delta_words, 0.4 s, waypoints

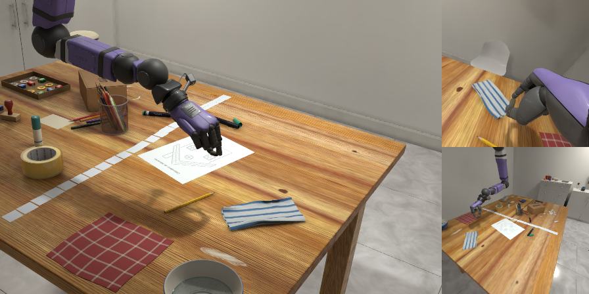R 16 566 1066, 36 93 3, 65 -22 -73, 4, tips 16 29 122, 16 63 122, 7 33 75, -8 29 68, -17 31 60. Base. Camera 727, 3 46 89, 100 -6 0

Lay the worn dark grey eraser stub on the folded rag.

R right 65 down 58 near 31 tipaway 6 ccw 10 tipleft 6 close 4t501513496i502488497m500500496r500500496l501500498 B500500500
